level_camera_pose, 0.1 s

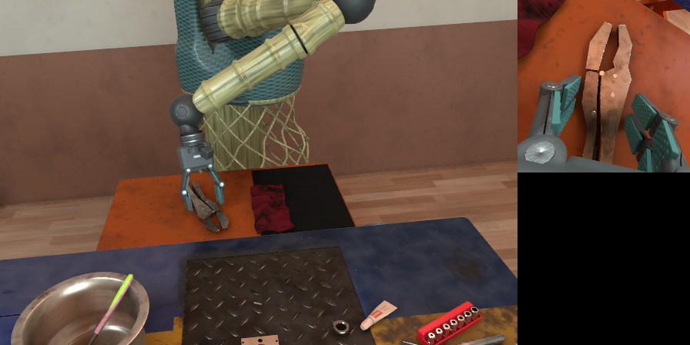R -172 654 1003, 13 92 -37, -95 0 -32, 70. Camera 1521, -2 50 87, 100 5 0
R457663501513592463405500468070

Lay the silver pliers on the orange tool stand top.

R457664501513592462405500467079
